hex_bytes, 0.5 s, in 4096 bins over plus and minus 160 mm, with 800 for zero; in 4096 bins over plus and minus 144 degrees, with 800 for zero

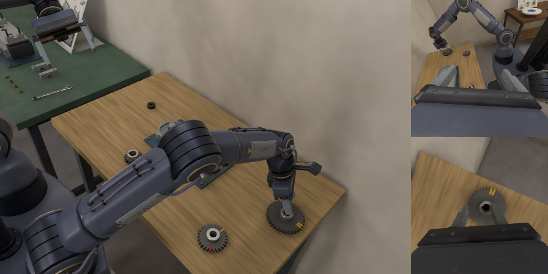R 296 758 560, 36 93 -11, -30 0 -95, 52. L -332 443 780, 50 47 -72, -86 18 -48, 110. Base. Camera 814, 4 68 74, 100 -6 0

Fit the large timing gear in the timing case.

7EA8BF7D680080080087B8028047FF800800800000800800800
